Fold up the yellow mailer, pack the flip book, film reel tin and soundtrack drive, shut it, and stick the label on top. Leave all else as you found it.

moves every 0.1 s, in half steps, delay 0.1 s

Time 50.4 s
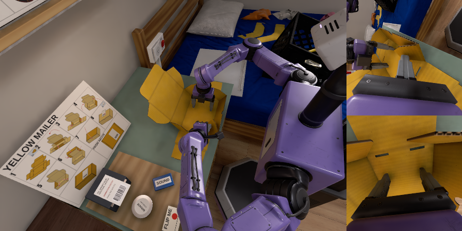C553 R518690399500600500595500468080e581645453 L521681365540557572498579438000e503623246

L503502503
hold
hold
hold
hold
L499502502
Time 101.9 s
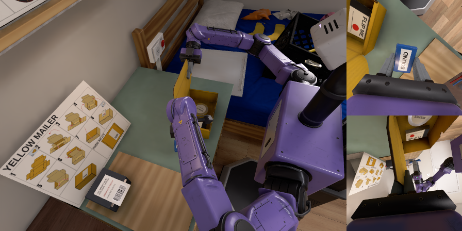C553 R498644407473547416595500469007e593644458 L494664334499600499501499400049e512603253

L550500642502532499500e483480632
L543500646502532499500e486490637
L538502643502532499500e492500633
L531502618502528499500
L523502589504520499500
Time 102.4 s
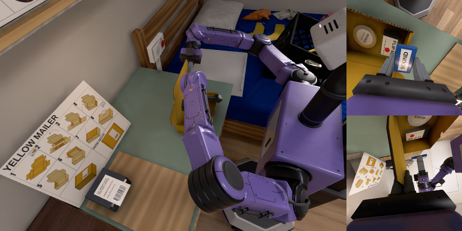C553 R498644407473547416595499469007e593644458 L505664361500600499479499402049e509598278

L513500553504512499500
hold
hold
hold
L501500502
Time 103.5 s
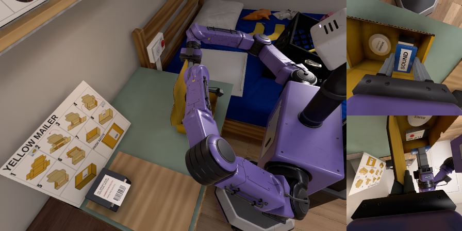C553 R498644407473547416595500469007e593644458 L508670372500600500470500405049e509601289

L499586498e476532511
L502558499501502502510
L502530499501500502509
L502514499500500500500
hold
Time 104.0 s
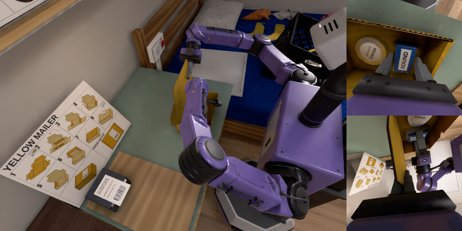C553 R498644407473547416595499469007e593644458 L508684372500600500469500405058e505606292

hold
hold
L500454500
L498410499e520470482
L493380491505504503500e524462466
L489380482508512508500e521468448
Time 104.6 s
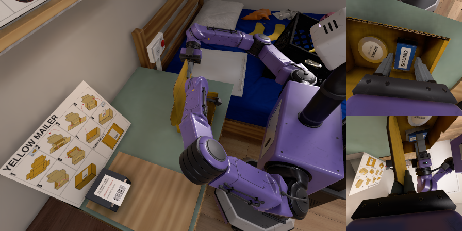C553 R498644407473547416595499469007e593644458 L507679372500600500469500405058e506604291

L476406467521528515500
L466434453532542524492
L457458442542554530500
L453470436547558535500
L452474432547560535500e484588330
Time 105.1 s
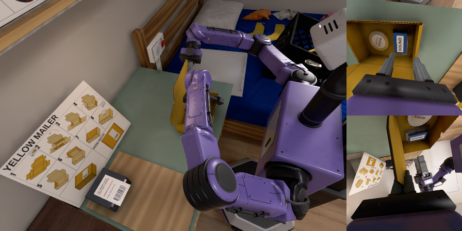C553 R498644407473547416595499469007e593644458 L503662366491598516451510413050e506602273

L452476432548560537500
L454474432548560536500
L453474430550560536500
L456474431550560536500
L453474434548560536500
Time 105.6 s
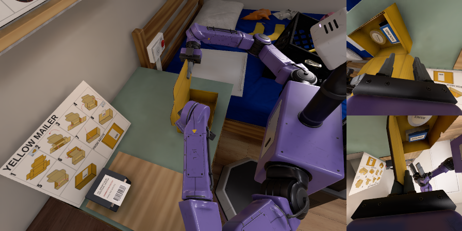C553 R498644407473547416595499469007e593644458 L493657353484583553418518446050e506622241

L438478451548560536500
L417480471548560536500
L396488500547556535500
L386492522542550532500
L403496533532536524500
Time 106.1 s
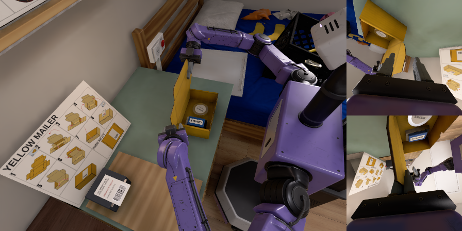C553 R498644407473547416595500469007e593644458 L481652345496558581401508490050e514639225

L432498538
L464498529
hold
hold
L499500502
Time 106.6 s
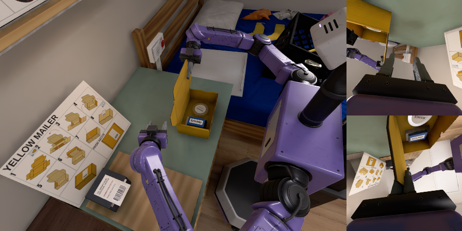C553 R498644407473547416595499469007e593644458 L467652351504547588400499506050e508639231

hold
hold
L519508517
L540512530
L558502527500506500500
L564486513500510500500e503502497
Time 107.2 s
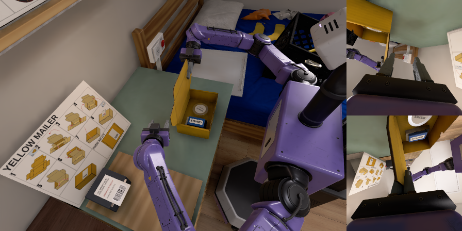C553 R498644407473547416595499469007e593644458 L471653354504547588400498506050e507639232

L565478511500516500500
L568480520500520500504
L563488539500522500500
L558494552500522500500
L551496565500526500500
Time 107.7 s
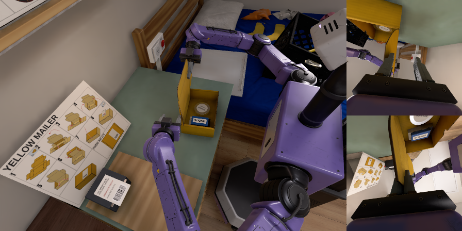C553 R498644407475547416596499471007e592644458 L483650357514547587401498517053e507638232

L542498569500528500496
L527498561500528500500
L512500549499524498488
L499500534
L491500521500508500462
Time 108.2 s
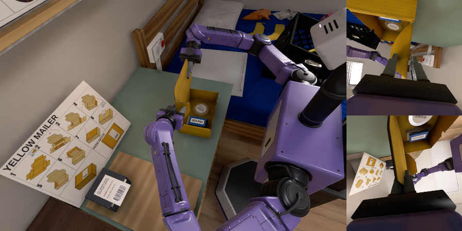C553 R498644407473547416595499469007e593644458 L489650369529547583406498534038e500636243

L487500512
L488500508
L490500507
R499500496500500500527
R499500496501500502500
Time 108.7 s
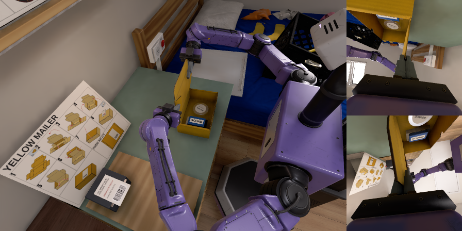C553 R498644407473547416595500469007e593644458 L487650370532547582407498537005e498636247

R501498502501500504500
R510480528
R519460559
R529440588501500502500e518484503
R529436602501502502506
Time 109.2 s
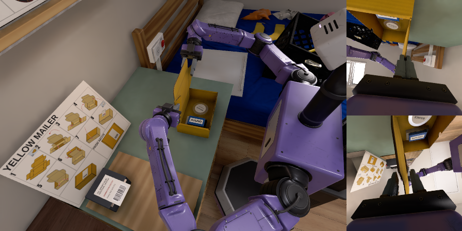C553 R500641412472547416595501469034e594643458 L487650371531547582407498537005e498635247

R507458593500508500500
R478490579500514500500
R455516562500520500500
R444528553500522500500 L498500501
R456524537500518500500
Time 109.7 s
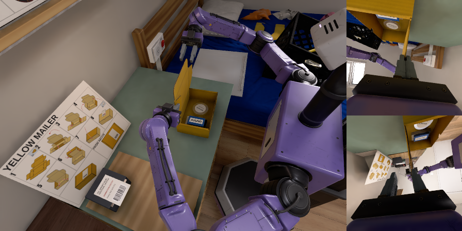C553 R498636428466547419593502462040e594641458 L487650371531547582407498536005e498635247

hold
hold
hold
hold
hold
R500544508498508501510
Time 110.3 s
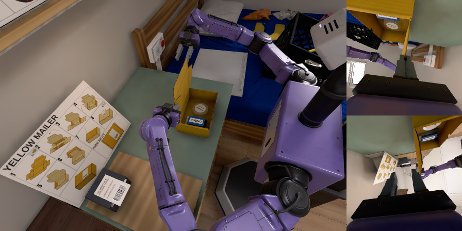C553 R494639432461547421590502457040e592641458 L487650371531547582407498536005e498635247

R502584514498514501500e540544516
R511598511500514500500
R524578504
R539538491500500500500
R548502480500492500500
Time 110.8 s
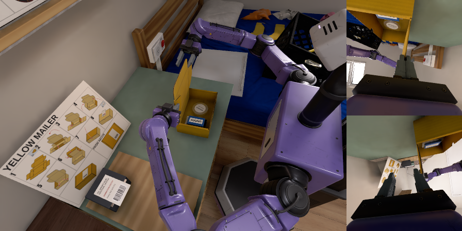C553 R495651433456546423587502451050e599647460 L486650371531547582407498536005e498636247

R550484463500486500500
R544482450500484500504
R532488435500482500500 L498500501500498500500
R519494426499484498500
R505496420499480498500
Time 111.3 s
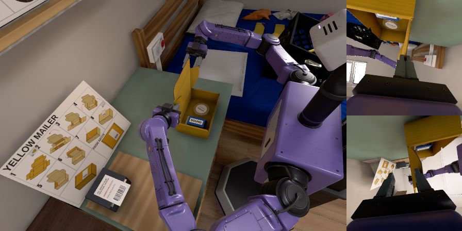C553 R504651427461547421590502457053e605647461 L487650371532547582407498537005e498636247

R495498423500476500496
R489498437500476500500
R483500453500478500484
R480500472 L502500501
R480500489500492500462e466504491
